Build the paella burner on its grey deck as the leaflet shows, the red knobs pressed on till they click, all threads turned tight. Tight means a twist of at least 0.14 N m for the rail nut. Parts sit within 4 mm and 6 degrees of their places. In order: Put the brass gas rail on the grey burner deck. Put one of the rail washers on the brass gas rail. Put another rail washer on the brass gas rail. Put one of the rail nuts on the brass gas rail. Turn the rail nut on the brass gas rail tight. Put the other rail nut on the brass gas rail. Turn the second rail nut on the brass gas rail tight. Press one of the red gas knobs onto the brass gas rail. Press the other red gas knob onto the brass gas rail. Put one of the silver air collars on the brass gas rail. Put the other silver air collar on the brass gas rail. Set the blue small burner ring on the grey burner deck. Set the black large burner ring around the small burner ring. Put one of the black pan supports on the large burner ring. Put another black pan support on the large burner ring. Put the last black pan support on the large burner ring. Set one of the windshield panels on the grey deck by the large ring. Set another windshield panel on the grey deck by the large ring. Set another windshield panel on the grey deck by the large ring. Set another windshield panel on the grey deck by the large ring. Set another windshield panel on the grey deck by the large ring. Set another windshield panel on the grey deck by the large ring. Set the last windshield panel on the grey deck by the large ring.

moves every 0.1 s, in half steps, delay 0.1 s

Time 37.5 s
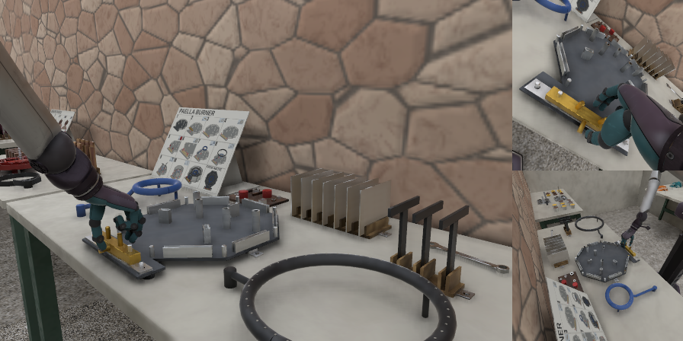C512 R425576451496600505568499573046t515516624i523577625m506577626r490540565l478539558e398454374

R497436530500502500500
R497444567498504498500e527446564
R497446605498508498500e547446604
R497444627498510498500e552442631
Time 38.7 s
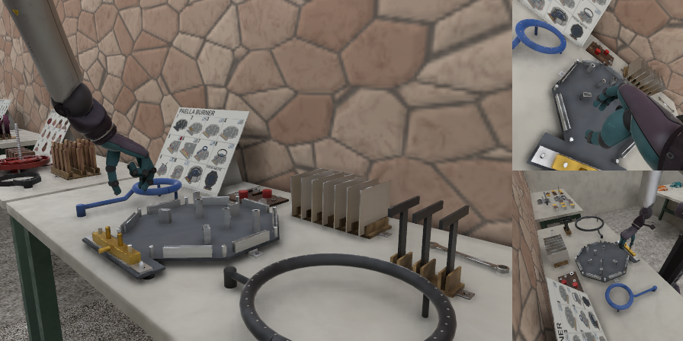C512 R425556480498600503574500567046t515516624i523577625m506577626r490540566l478539559e408433406

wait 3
R498498500
hold
hold
Rt500499500i500501500m500499499
Rt500493501i499508501m499490495
Rt500483501i496519501m499475480
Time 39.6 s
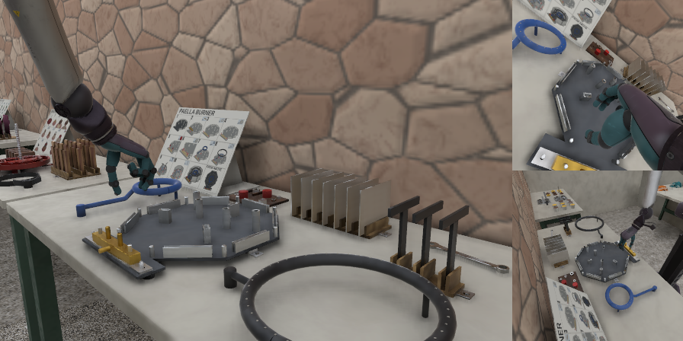C512 R425556481498600503574499567046t515516624i523577625m506577625r490540566l478539559e408433406

Rt500478500i494521500m500469461
Rt500480497i494518497m500481462
Rt500488497i496509497m501493476
Rm501499489
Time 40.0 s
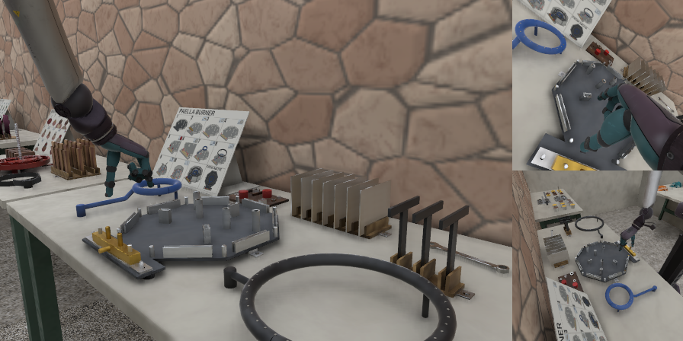C512 R425556481498600503574499567065t515493624i517601625m505545587r490540566l478539559e408433406

Rm500499494
Rt500499500m500500496
hold
hold
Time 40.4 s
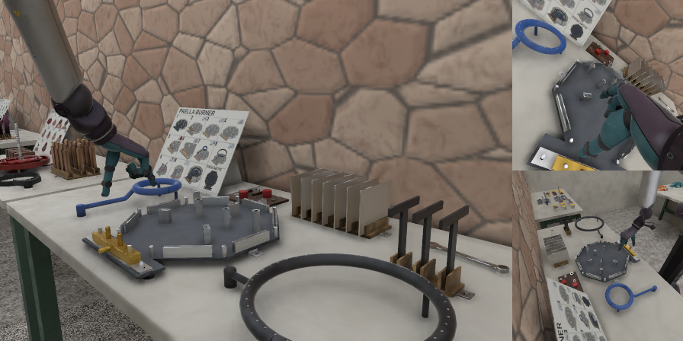C512 R425556481498600503574499567072t515488623i516605624m506544575r490540566l478539559e408433406

hold
B502501498
B511504491
B523507481
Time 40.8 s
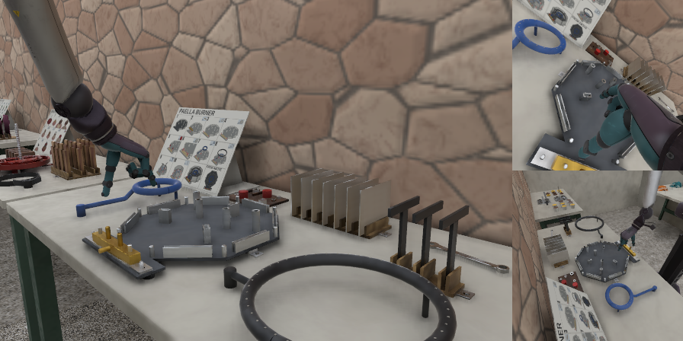C512 R425556481498600503574499567072t515488623i516605624m506544574r490540566l478539559e408433407

B536511471
B546515463
B554517456
B559517452
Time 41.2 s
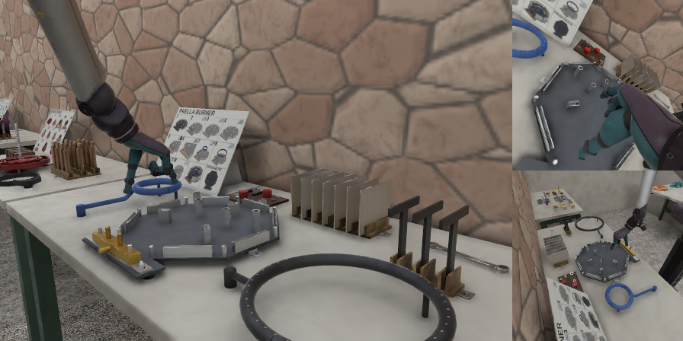C512 R439556486498600504580499560072t515488623i516605624m506544574r490540566l478539559e414433412

B561517450
B559517452
B554516455
B546514461
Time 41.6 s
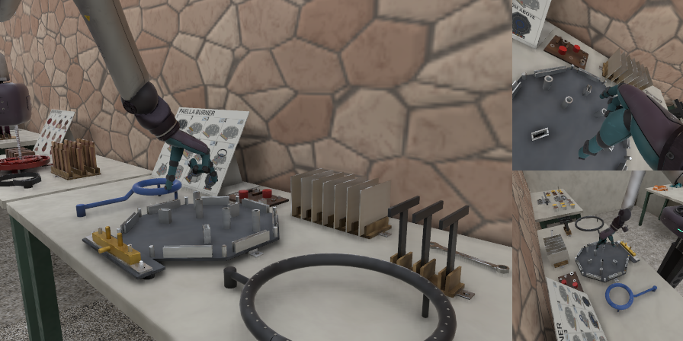C512 R462557491499600504588500548072t515488623i516605624m506544574r490540566l478539559e426433422

B537512469
B525508479
B512504490
hold
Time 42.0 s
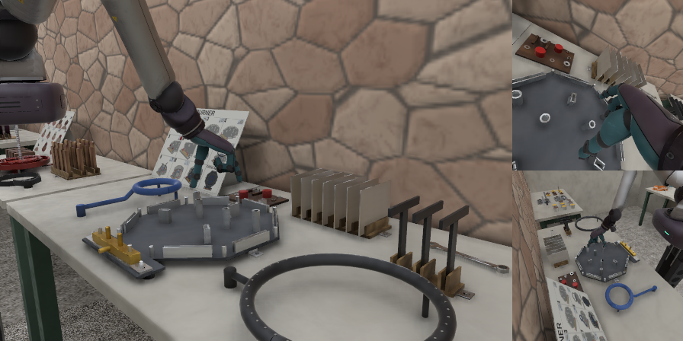C512 R475556492499600504592500540072t515488623i516605624m506544574r490540566l478539559e434433426

hold
hold
hold
hold
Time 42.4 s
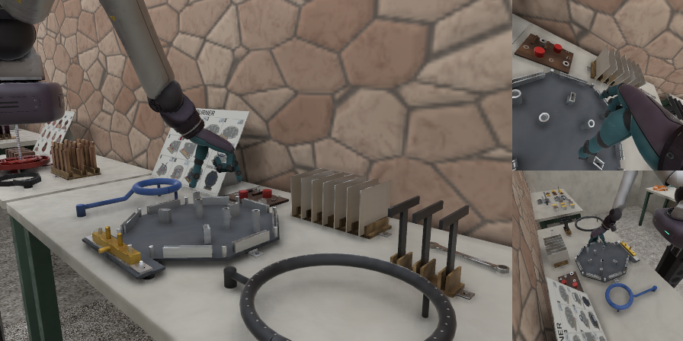C512 R474556492499600504592499540072t515488623i516605624m506544574r490540566l478539559e434433426

hold
hold
hold
hold
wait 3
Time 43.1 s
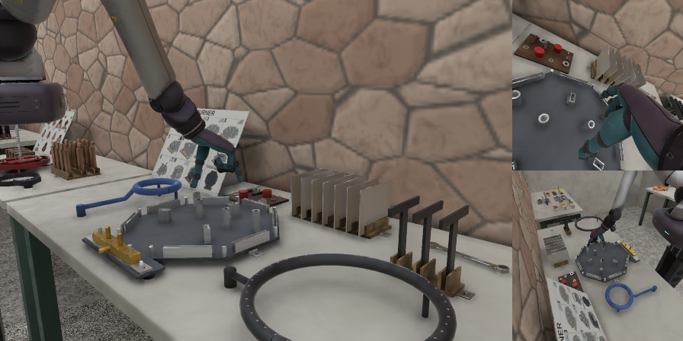C512 R475556492499600504592499540072t515488623i516605624m506544574r490540566l478539559e435433427

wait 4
R498484504t500505501i499493502
R501470512t500512501i499482496
R510464537500502500500t500513501i500483496
R519466564498506500500t500511498i500487488
R530472599498508498500t500510492i501488486
